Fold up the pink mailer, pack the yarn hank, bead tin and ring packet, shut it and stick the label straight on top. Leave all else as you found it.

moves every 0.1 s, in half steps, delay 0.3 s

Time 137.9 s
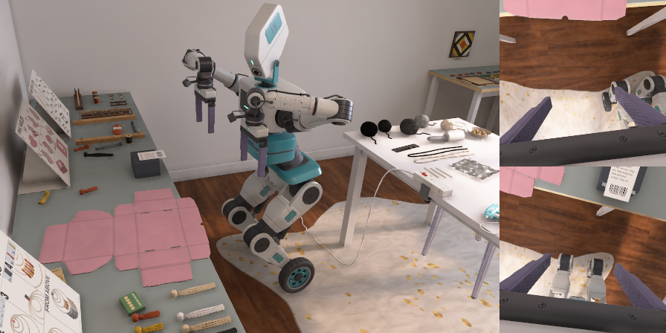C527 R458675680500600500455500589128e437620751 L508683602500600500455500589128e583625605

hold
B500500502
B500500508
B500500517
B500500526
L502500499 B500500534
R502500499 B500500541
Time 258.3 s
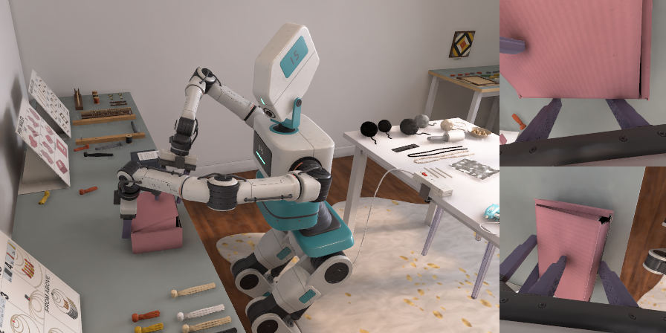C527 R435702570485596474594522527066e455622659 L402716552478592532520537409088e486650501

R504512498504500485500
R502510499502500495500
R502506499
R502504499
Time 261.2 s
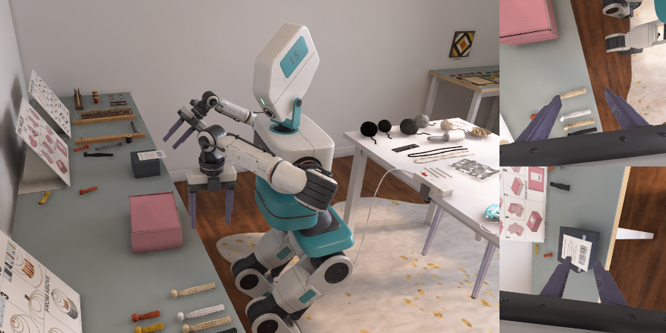C527 R418698680434570474565571526046e522687724 L478679505499600500596501527088e542625467

R485526492500500500485
R470552483
R465550486
R468536488500500500500e478490501
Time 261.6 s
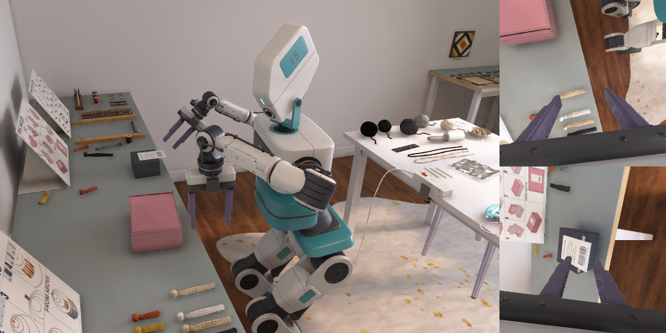C527 R416700680434571474566571526046e522687725 L478679505500600500596500527088e542625467

R475520490e479486503
R483506492e487478506
R489492496e489478505
R495482498e490484502
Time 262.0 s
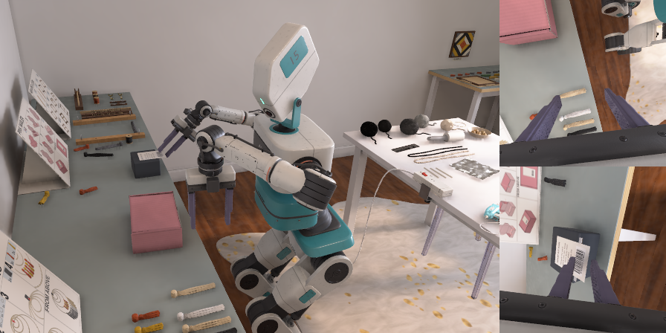C527 R409709676434571474566571526031e518683726 L478679505500600500596500527088e542625467

R496480497e492488502
R497482499500500500469
hold
hold
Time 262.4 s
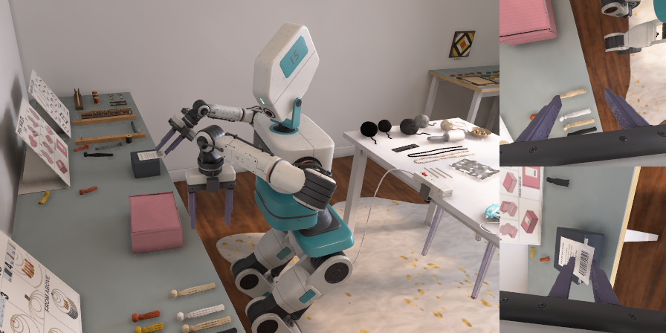C527 R408705676434571474566571526031e516679726 L478679505500600500596500527088e542625467

hold
R500498500
hold
hold
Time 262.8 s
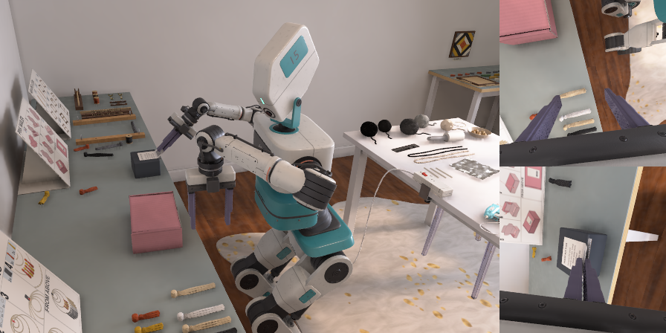C527 R408704676434571474566571526000e516679727 L478679505500600500596500527088e542625467

R497492499
R496478497
R492460497
R489448496
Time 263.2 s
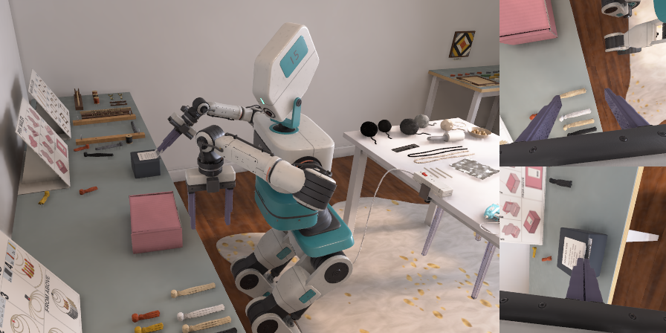C527 R407704676434571474566571526000e515678727 L478679505500600500596500527088e542625467

R489438496
R489434496
R489428496e469472499
R491432495e471474498
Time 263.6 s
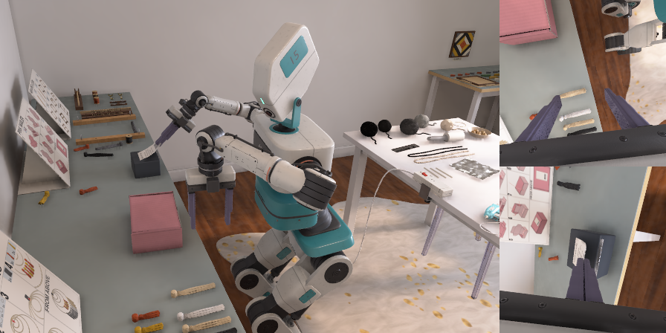C527 R405693675434571474566571526000e510673727 L478679505500600500596500527088e542625467

R496458497
hold
hold
hold
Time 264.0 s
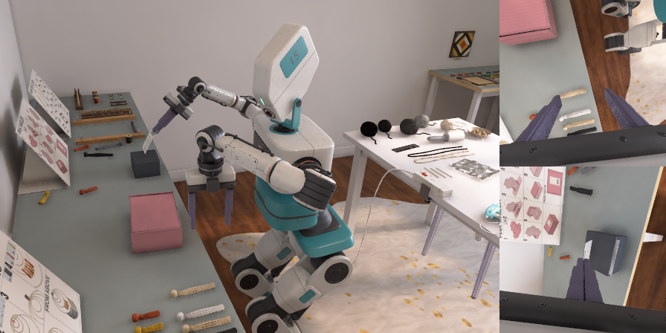C527 R404679674434571474566570526000e504667727 L478679504500600500596500527088e542625467

R508502446501500497500
R517500390502502495500
R523500370502504495500
R525500374502504495500
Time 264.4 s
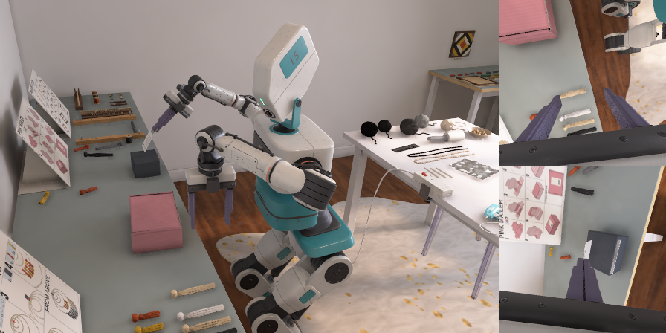C527 R404679670435571475567570526000e503665727 L478679505500600500596500527088e542625467

R523500374502502495500e431404457
R522500373500502496500
R523498374500502496500
R523500374499502494500
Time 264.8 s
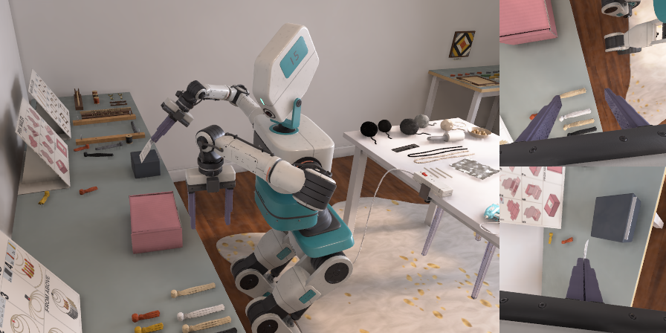C527 R409679641437575478570567525000e488646720 L478679505500600500596500527088e542625467

R523500374499502494500e436418397
R523500374500502496500e446424384
R522498373500502496500e453438376
R522498373501502493500e460454373
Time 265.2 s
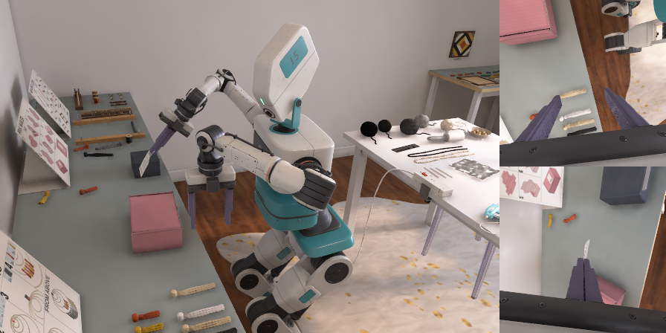C527 R414679610440578481574563524000e472626699 L478679505500600500596500527088e542625467

R523498374502502495500e470466370
R523498374500502496500e480476372
R520498373500502496500e489486373
R520500382500502496500e498496382
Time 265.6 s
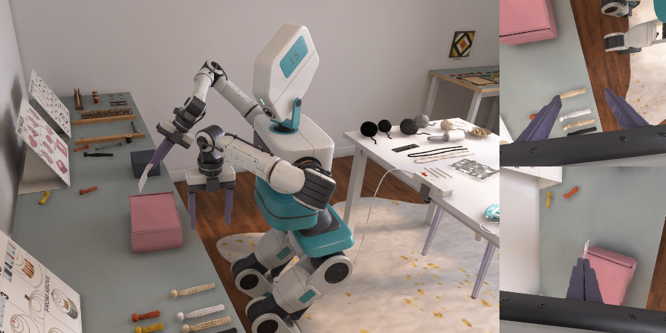C527 R419679585443580484577560524000e462615670 L478679505500600500596500527088e542625467

R513498428e501500431
R503496479e501500484
hold
hold
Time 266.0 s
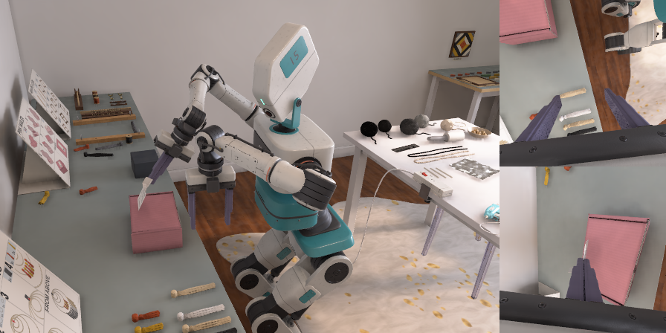C527 R423680561445582486579557523000e461613646 L478679504500600500596500527088e542625467

hold
hold
hold
R498498501
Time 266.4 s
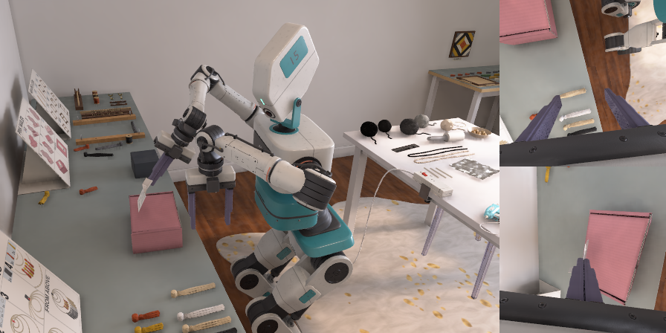C527 R423679561445582484579557522000e461613646 L478679505500600500596500527088e542625467

hold
hold
hold
R498516501
R498530501
